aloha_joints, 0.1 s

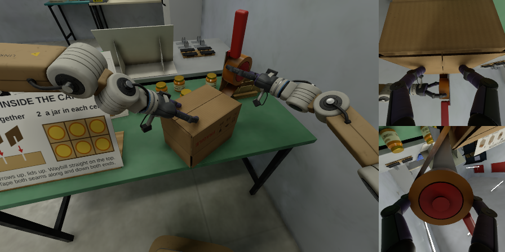R joints 62 19 -41 58 -28 13 -22, 681 -79 263, 64 77 0, -70 59 40, 99, tips 0 -60 145, 0 56 147. L joints 105 37 -100 120 -43 -26 35, 487 82 202, 59 -50 -63, 64 77 0, 69, tips 0 44 146, 0 -42 146. Torso joints 428. Base. Camera 108 12 537, 68 11 -72, 16 -99 0
[1.831, 0.647, -1.754, 2.094, -0.751, -0.460, 0.618, 0.55, 0.000, 0.044, 0.146, 0.000, -0.042, 0.146, 1.078, 0.331, -0.715, 1.012, -0.497, 0.221, -0.381, 0.79, 0.000, -0.060, 0.145, 0.000, 0.056, 0.147, 0.428, 0.000, 0.000, 0.000]

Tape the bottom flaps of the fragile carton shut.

[1.822, 0.640, -1.761, 2.084, -0.752, -0.461, 0.613, 0.60, 0.000, 0.046, 0.146, 0.000, -0.045, 0.147, 1.103, 0.337, -0.693, 1.057, -0.529, 0.176, -0.324, 0.67, 0.000, -0.031, 0.145, 0.000, 0.018, 0.144, 0.427, 0.000, 0.000, 0.000]
